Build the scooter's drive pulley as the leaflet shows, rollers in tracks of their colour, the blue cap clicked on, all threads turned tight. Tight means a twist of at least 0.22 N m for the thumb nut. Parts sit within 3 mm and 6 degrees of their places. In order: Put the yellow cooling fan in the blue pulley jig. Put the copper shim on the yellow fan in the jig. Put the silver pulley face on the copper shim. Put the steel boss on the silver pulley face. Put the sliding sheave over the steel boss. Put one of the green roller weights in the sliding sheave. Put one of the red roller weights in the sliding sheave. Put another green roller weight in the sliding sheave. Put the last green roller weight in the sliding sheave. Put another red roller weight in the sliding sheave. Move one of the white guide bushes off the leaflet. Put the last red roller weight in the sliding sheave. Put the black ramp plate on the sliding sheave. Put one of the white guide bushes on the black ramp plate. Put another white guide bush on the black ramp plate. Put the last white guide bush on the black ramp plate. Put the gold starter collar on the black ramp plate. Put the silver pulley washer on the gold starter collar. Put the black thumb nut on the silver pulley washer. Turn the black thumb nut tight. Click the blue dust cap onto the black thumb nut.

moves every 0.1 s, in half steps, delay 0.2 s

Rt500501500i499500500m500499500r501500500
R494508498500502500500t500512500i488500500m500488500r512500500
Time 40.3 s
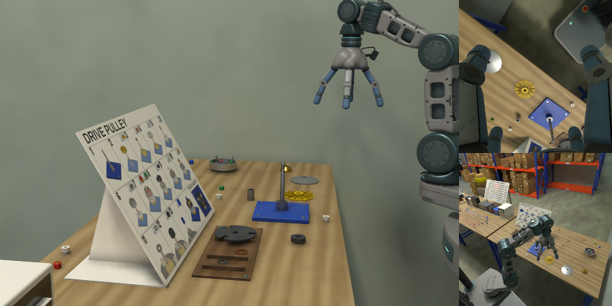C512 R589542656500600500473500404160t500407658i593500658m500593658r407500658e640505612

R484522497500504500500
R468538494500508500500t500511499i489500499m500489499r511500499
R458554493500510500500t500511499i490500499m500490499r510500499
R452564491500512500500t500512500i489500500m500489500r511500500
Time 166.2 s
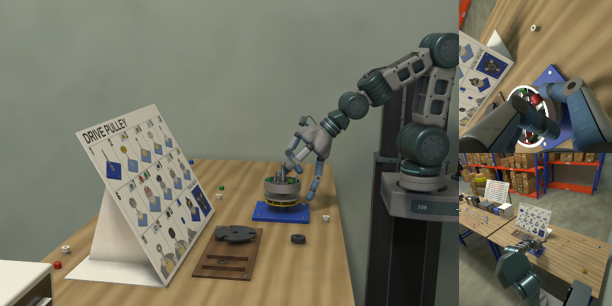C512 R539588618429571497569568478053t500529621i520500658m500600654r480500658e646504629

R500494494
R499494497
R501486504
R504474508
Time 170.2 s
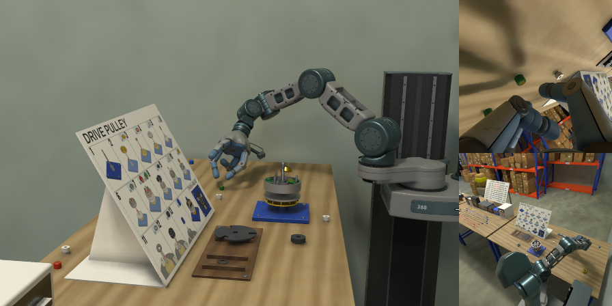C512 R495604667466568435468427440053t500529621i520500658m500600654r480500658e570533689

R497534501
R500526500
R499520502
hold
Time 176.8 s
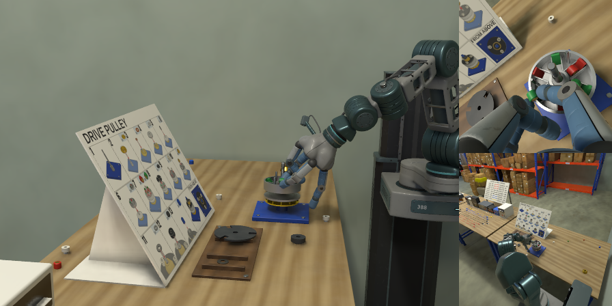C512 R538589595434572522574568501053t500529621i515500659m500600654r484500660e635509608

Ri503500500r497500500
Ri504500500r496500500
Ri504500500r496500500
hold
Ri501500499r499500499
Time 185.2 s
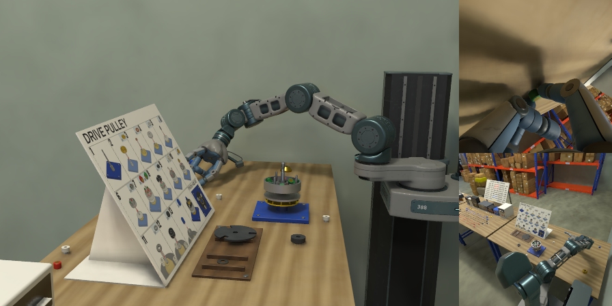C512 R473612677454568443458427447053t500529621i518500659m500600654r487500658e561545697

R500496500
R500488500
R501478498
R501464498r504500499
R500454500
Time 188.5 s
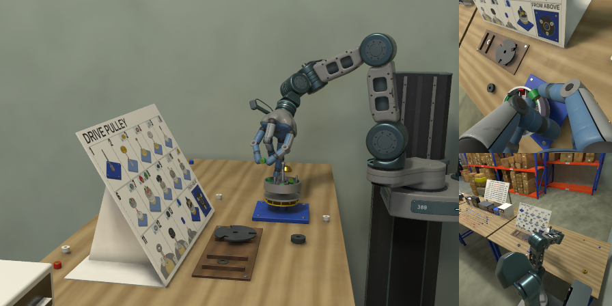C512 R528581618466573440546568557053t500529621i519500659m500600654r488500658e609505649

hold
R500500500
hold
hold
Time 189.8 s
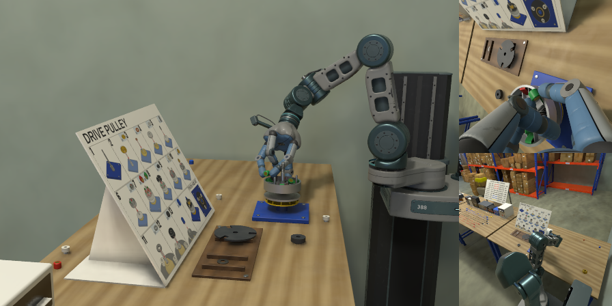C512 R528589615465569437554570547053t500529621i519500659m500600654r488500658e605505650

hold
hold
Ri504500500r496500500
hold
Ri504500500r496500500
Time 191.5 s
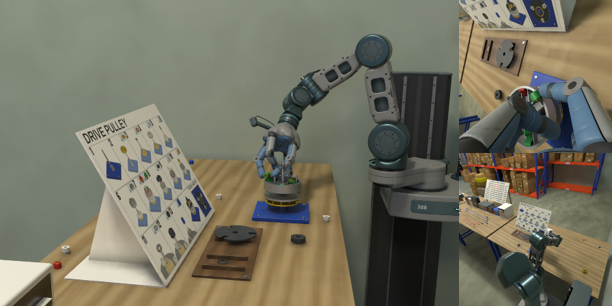C512 R528589614465570437554570547053t500529621i520500657m500600654r480500657e605506649

hold
hold
Ri496500500r504500500
hold
Ri496500500r504500500
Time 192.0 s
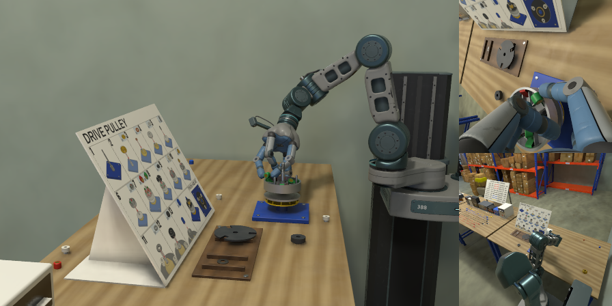C512 R528589614465570437554570547053t500529621i520500657m500600654r480500657e605506649

Ri496500500r504500500
Ri495500500r504500500
Rr504500500
Rr504500500
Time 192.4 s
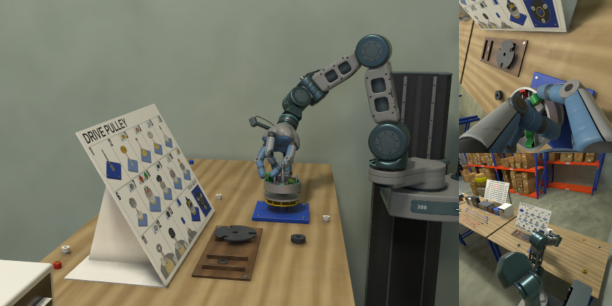C512 R528589614465570437554570547053t500529621i516500658m500600654r484500658e605506649

Ri494500499r506500499
hold
Ri494500498
hold
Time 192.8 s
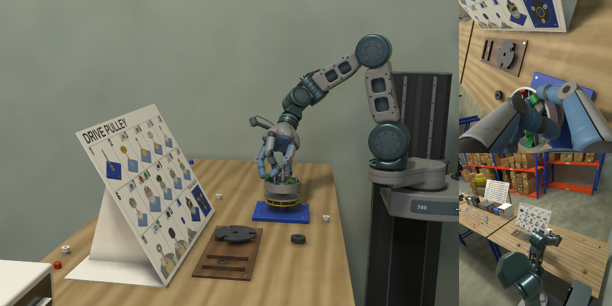C512 R528589614465570437554570547053t500529621i515500660m500600654r484500660e605506649

hold
hold
hold
hold
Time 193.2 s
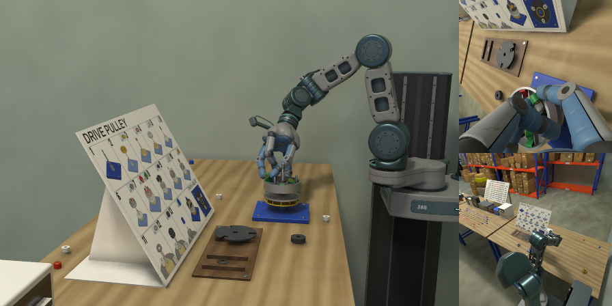C512 R528589614465570437554570547053t500529621i515500659m500600654r484500660e605506649

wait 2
R501500504499502502500
R501498511497504501500
hold
R498500506
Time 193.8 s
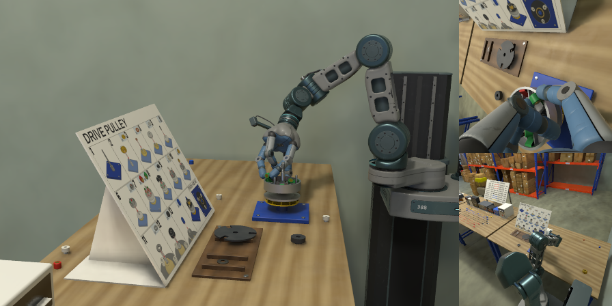C512 R528589615464569437554570546053t500529621i515500659m500600654r484500660e605505650

hold
hold
hold
hold
hold
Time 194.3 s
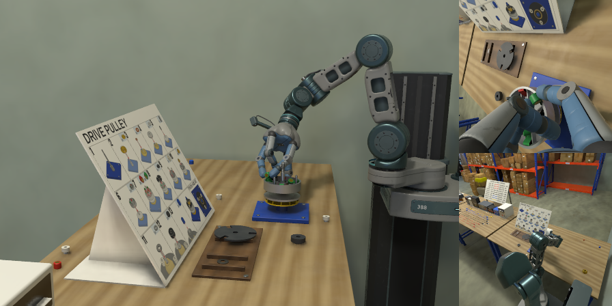C512 R528589616463569437554571546053t500529621i515500659m500600654r484500660e605506650

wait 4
R500498500
hold
R500500500
hold
R500502500
hold
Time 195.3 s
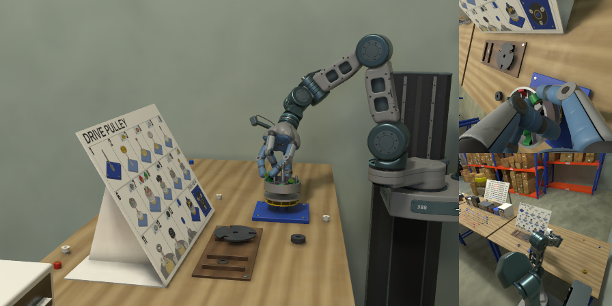C512 R528588616463569437554571546053t500529621i515500659m500600654r484500660e605506650

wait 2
Ri503500500r499500500
Ri504500500r499500500
Ri504500500r501500500
hold
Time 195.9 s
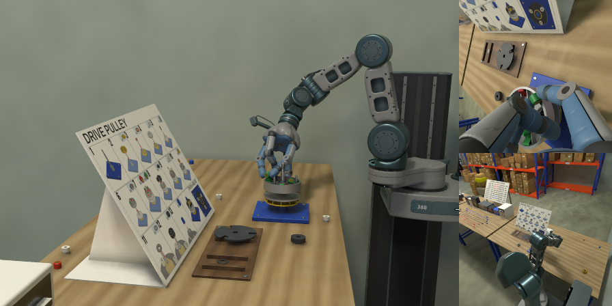C512 R528589616463569437554571546053t500529621i516500660m500600654r483500660e605506650

Ri501500500r500500499
Ri500500499r496500500
Ri501500499
Rr496500500
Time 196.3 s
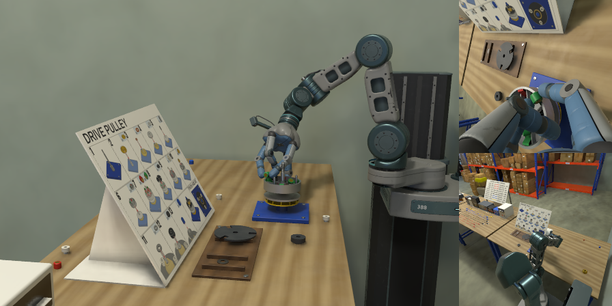C512 R528589616463569437554571546053t500529621i519500659m500600654r484500660e605506650

Ri501500499r496500500
hold
Rr499500499
hold
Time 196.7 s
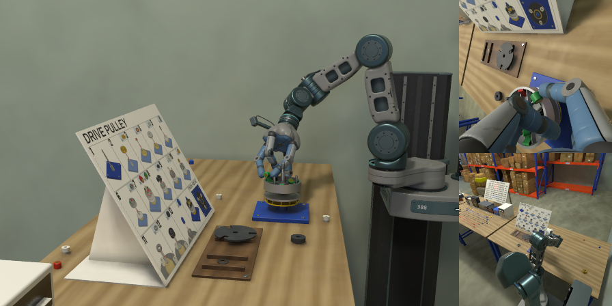C512 R528589616463569437554571546053t500529621i520500658m500600654r479500660e605506650

Rr501500498
Rr502500498
R500498500500498500500
R500496500500494500500
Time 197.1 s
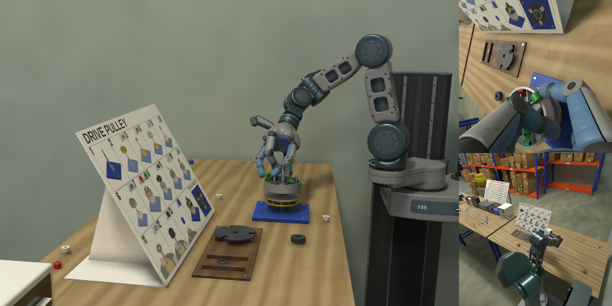C512 R528589616463569437554571546053t500529621i520500658m500600654r479500658e605506650

R501496498500494500500
R503496497
R508494496
R508494494
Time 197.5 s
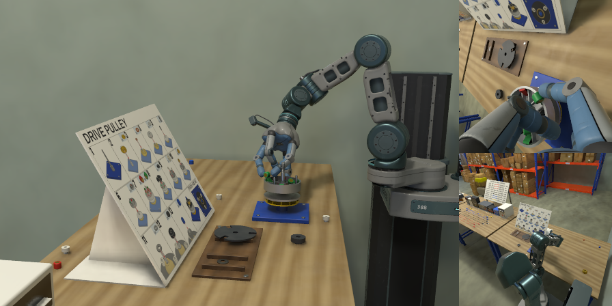C512 R528588616465569436553571547053t500529621i520500658m500600654r480500657e605506650

R506494495
R503494499
R497488501
R494476505
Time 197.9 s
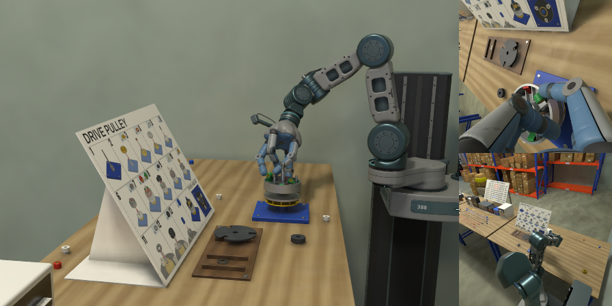C512 R529587615465569436553571547053t500529621i520500658m500600654r480500657e606505650

R496466507
R499458510
R502460507
R503468505
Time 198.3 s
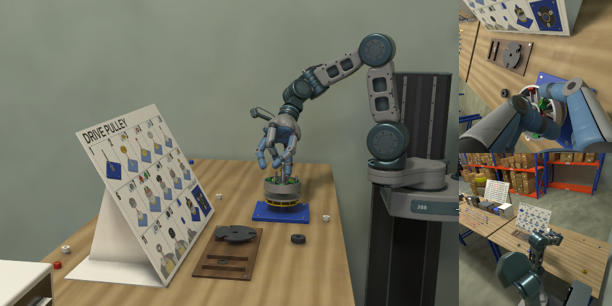C512 R528580616465569436553570547053t500529621i520500658m500600654r480500657e608505649

R503482503
hold
hold
hold
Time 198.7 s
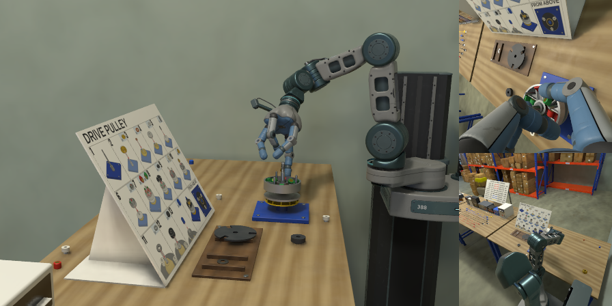C512 R529576617465569436553570547053t500529621i520500658m500600654r480500657e610504649

R484502518510498509500
R467504540521494521500
R446508565534490532500
R432512584543486536500
R425514592549484536500
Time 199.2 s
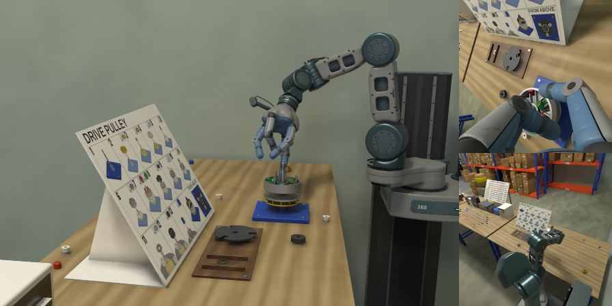C512 R524576623461571442544570556053t500529621i520500658m500600654r480500657e609505650

R424514596552482535500
R425514594556478530500
R425516594557478526500
R423518593558476522500
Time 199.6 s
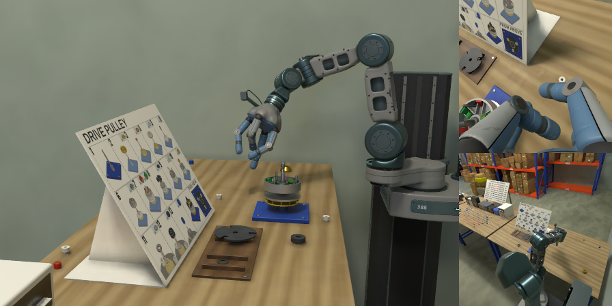C512 R509579643448577462519554582053t500529621i520500658m500600654r480500657e604506653

R423518593557476520500
R423518593558476516500
R423520593559474512500
R423520593563474507500
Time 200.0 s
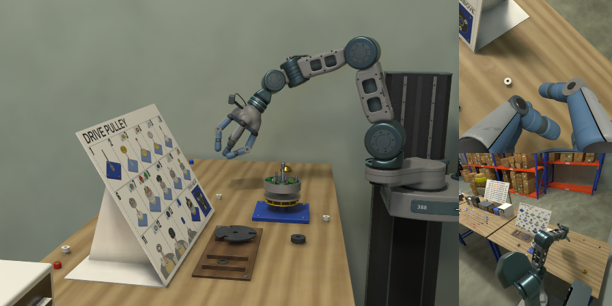C512 R493583663442580484497518598053t500529621i520500658m500600654r480500657e594509657

R423522593561474504500
R423524591562474503500
R423526591563474499500
R423530591563476494500
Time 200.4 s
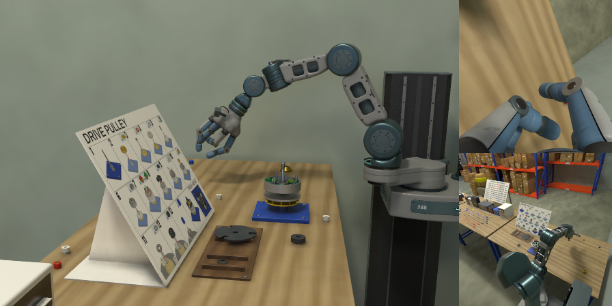C512 R477588683439579507477475594053t500529621i520500658m500600654r480500657e580515661

R424534589561476492500
R425540588562478490500
R430546583560478487500
R448548559548482488500
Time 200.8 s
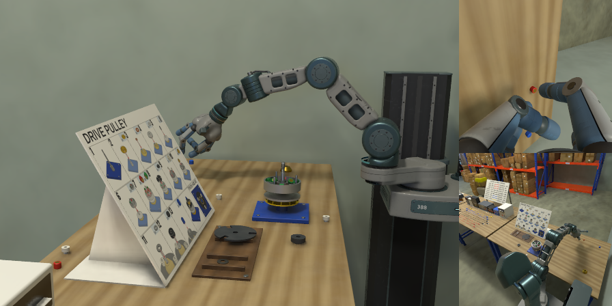C512 R461594703440575529459440569053t500529621i520500658m500600654r480500657e564528665

R470542537535488490500
R487524515518494495500
hold
R500500500502500501500
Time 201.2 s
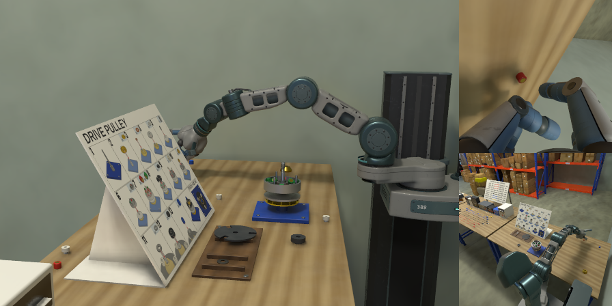C512 R452603715443569544446428544053t500529621i520500658m500600654r480500657e555540667

R501500498
hold
R500508500
R500520500
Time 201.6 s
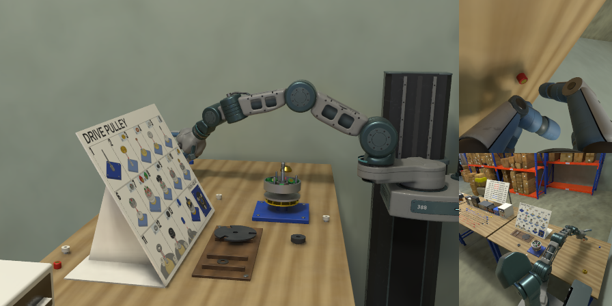C512 R452603715443568545446427542053t500529621i520500658m500600654r480500657e555541667

R500532500
R500534500
R502530501
R502524501
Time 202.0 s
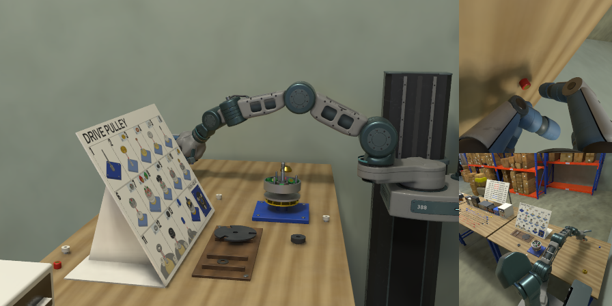C512 R451608715443568545446427542053t500529621i520500658m500600654r480500657e554543667

R500516500
hold
hold
Rr504500500
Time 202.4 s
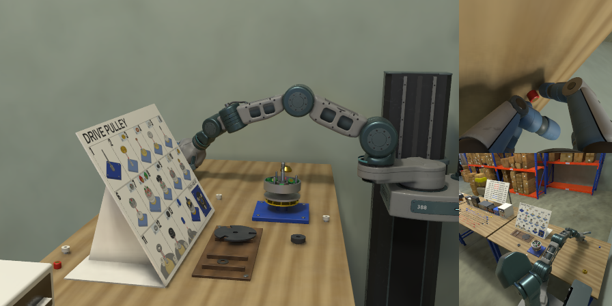C512 R452612715443568545446427542053t500529621i520500658m500600654r480500657e554544667

Ri496500500
Rr504500500
Rr504500500
Rr505500500
hold
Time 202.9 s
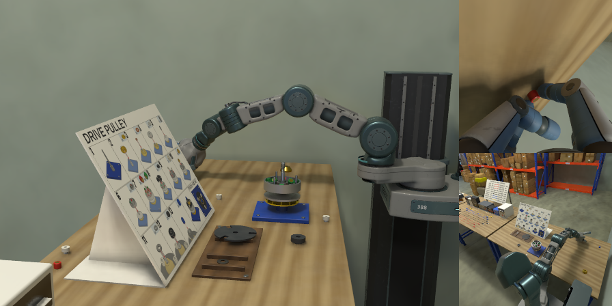C512 R451612715443568545446427542053t500529621i517500658m500600654r484500658e554544667

hold
Rr506500498
hold
Ri497500499
Rr505500499
hold
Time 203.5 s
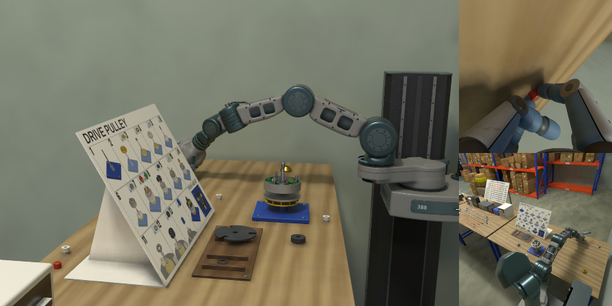C512 R452612715443568545446427542053t500529621i518500658m500600654r487500658e554544667

hold
R500500500
R500496500
R500488500
R500478500
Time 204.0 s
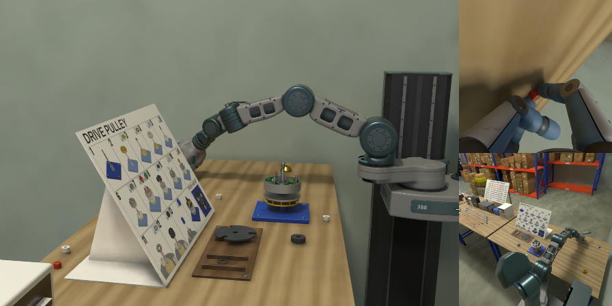C512 R452612715443568545446427542053t500529621i519500659m500600654r487500659e554544667

R500462500
R500454500
R499466502
hold
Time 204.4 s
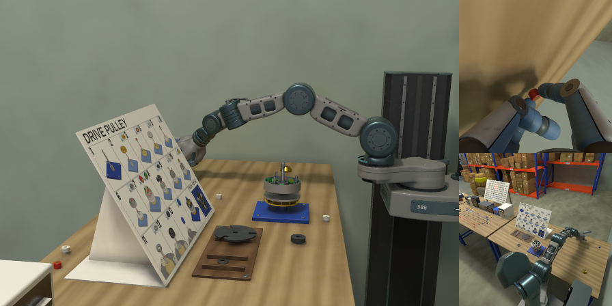C512 R452606715443568545446427542053t500529621i519500659m500600654r487500659e555541667

R500500500
hold
hold
R520494496500498500500
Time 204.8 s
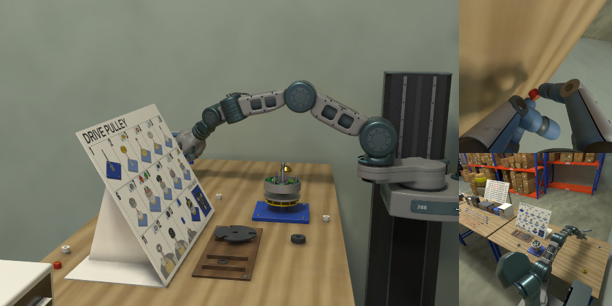C512 R452603715443568545446427542053t500529621i519500659m500600654r487500659e555541667

R545490489500496500500
R579478481500494500500
R603474473500490500500
R615470467500490500500
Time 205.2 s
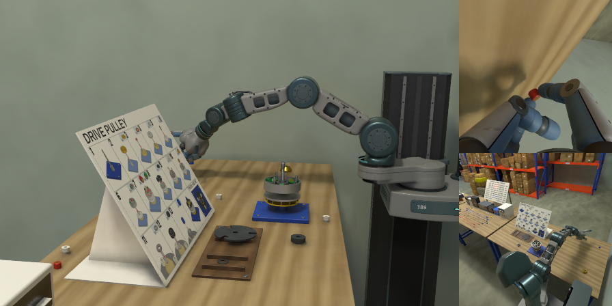C512 R458602714442568544446427541053t500529621i519500659m500600654r487500659e562531664

R618470463500490500500
R615468460499490497500
R613468460499490497500
R612466457499488497500
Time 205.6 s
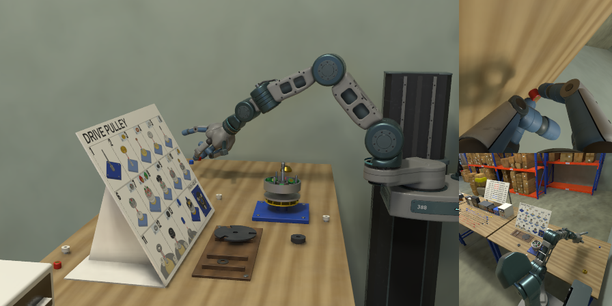C512 R481596706438567540444426537053t500529621i519500659m500600654r487500659e583515658

R611466453499488497500
R609464452499490497500
R608462450501490498500
R605460445501490498500
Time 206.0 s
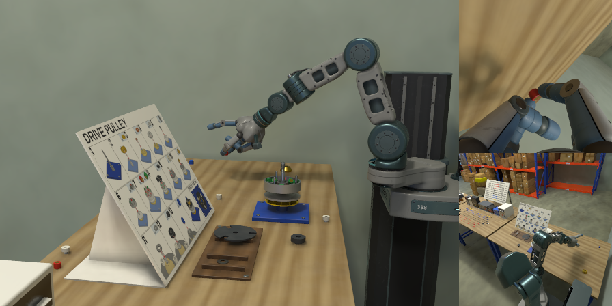C512 R504589697435568534441426532053t500529621i519500659m500600654r487500659e606505649

R602460442499488497500
R601460439499488497500e617508425
R597458436499490497500e609514412
R595456431499490497500e601516410
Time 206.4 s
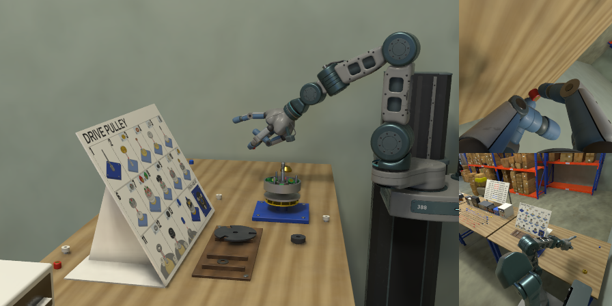C512 R526580685432568529438426527053t500529621i519500659m500600654r487500659e631505635

R593456429501488498500
R589454429501488498500e602512427
R584452424501490498500e610504450
R584450419499490497500e615510467
